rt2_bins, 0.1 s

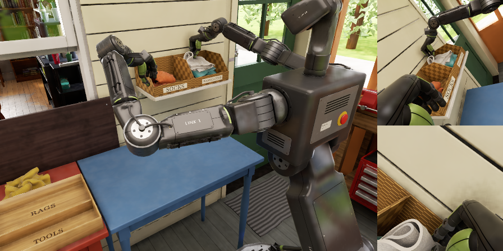R 758 -42 1231, 25 14 -96, 94 19 28, 0, tips 11 33 124, 21 48 125, 1 50 127, -12 47 122, -28 49 109. L 446 352 1248, 21 -32 -92, -49 78 -38, 28, tips 15 -25 124, 21 -68 125, 4 -69 125, -12 -69 122, -28 -71 109. Base. Camera -411 733 1536, 75 -48 -46, -54 -84 -2

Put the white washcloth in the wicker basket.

0 127 128 127 128 128 128 255 128 128 128 128 128 128 128 128 128 128 128 128 128 128 128 128 128 128 128 128 128 180 128 128 128 128 128 128 128 128 128 128 128 128 128 128 128 128 128 128
